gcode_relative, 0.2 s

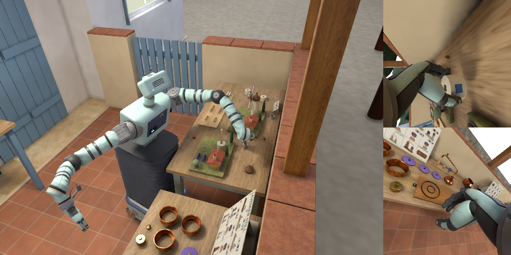R 280 -709 166, 3 6 -100, 96 -27 1, 27, tips 13 19 104, 20 59 105, 5 59 105. L 603 326 68, -48 26 -84, -48 -88 0, 48, tips 13 -7 105, 20 -68 105, 6 -68 105. Base. Camera 1118 -981 1231, -47 64 -60, 82 57 -4

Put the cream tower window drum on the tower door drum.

T1 G91 G1 X0.0 Y0.0 Z0.0 A0.0 B0.0 C0.0 S27.4
T2 G91 G1 X9.7 Y-7.3 Z27.0 A-0.5 B-0.1 C-9.0 S33.2
